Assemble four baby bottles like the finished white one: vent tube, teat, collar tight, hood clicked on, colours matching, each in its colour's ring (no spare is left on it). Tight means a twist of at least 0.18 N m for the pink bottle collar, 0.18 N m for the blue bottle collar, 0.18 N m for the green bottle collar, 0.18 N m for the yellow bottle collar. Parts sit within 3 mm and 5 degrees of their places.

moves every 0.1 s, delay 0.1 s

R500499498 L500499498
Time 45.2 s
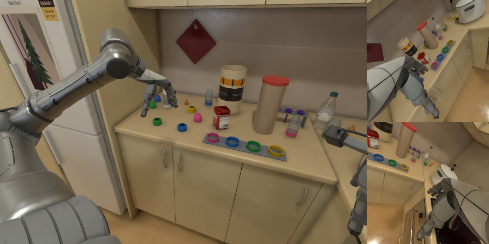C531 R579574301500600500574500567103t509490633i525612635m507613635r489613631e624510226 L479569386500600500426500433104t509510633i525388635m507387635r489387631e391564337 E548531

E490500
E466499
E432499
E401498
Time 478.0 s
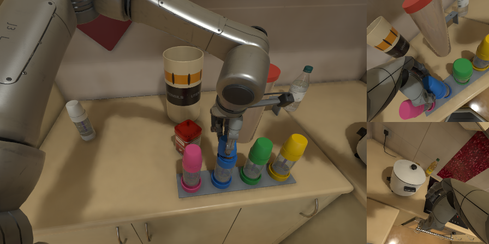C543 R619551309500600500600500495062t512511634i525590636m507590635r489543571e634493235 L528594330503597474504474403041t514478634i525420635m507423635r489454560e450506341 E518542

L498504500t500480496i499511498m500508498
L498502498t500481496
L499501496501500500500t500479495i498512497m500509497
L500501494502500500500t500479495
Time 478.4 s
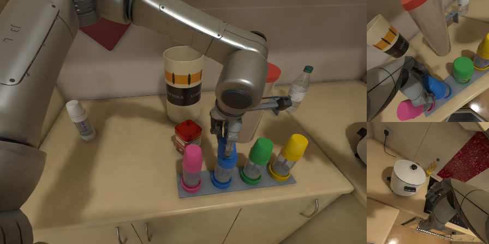C543 R619551309500600500600500495062t512511634i525590636m507590635r489543571e634493235 L528595329503597475504475403041t514479634i526421635m507423635r489454560e451506340 E518542

L500501493505500501500t500476494i498513497m500510497
L500501492508500501500t501473493i498514497m500511497e517491494
L500502492510500501500t501471492i498515497e522489492
L499503493512500502500t501471492
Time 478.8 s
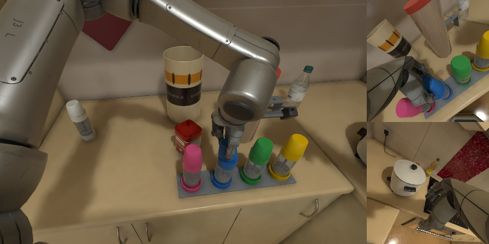C543 R619551309500600500600500495062t512511634i525590636m507590635r489543571e634493235 L529596328502599486504486401040t514478634i526421635m507423635r489454560e458502338 E518542

L499504495512500502500t501472492
L499506497510500502500t501473493m499512496
L498509499t501473493
L498511500t502472493i498515497m499513496
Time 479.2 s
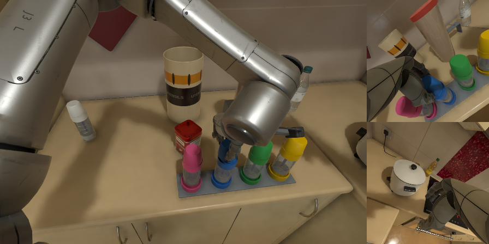C542 R619552310500600500600500495062t512511634i525590636m507590635r489543571e634493236 L529596328500600500504500400040t514477634i526420635m506422635r489454560e465500336 E518542

L498512500t502472493m500513496
L499513499t502473493
L499513498t502473493
Lt502473493
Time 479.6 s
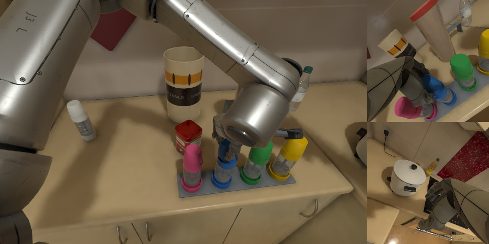C542 R619552310500600500600500495062t512511634i525590636m507590635r489543571e635493236 L529597328500600500504500400041t514477633i526419635m507421635r489454560e466500336 E518542

L499511498t502473493
Lt502473493
L499510499t502473493
L499504499t502473493
L499499498t502473493
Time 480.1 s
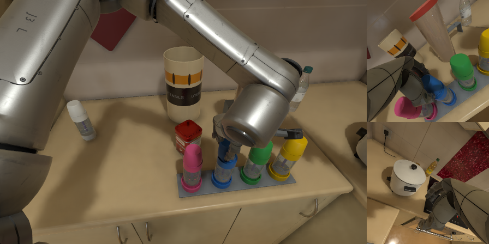C542 R619552310500600500600500495062t512511634i525590636m507590635r489543571e634493236 L529596328500600499504499400041t514477633i526419635m507421635r489454560e465500336 E518542

L499494498501500500500t502473493
L498490498t502472493
L498490498t502472493
L498493499t503471492i499515497
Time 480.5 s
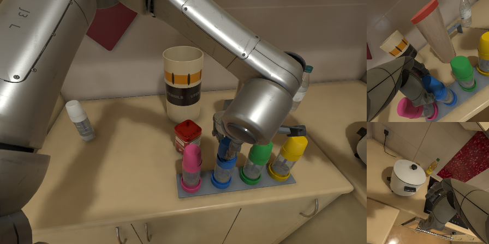C543 R619551309500600500600500495062t512511634i525590636m507590635r489543571e634493235 L528593327500600500504500400041t514478634i526420635m507422635r489454560e464498334 E518542

L498496500t503471492
Lt502480495i499510498m500509497r500499500
Lt502480495
Lt502480496
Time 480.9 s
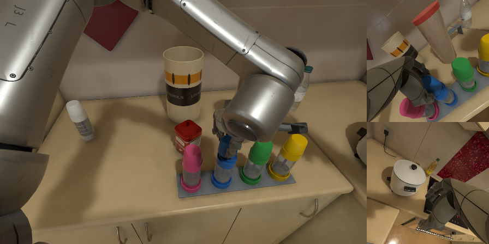C543 R619551309500600500600500495062t512511634i525590636m507590635r489543571e634493235 L528592328500600500504500400041t514478634i526420635m507422635r489453560e463497334 E518542

L499500498501500500500t502475494i498512498m500511497
L499500495507500500500t503472492i498514497m499512496
L499500492512500501500t503471492m499513496
L501500490514500502500t503471492i498515497
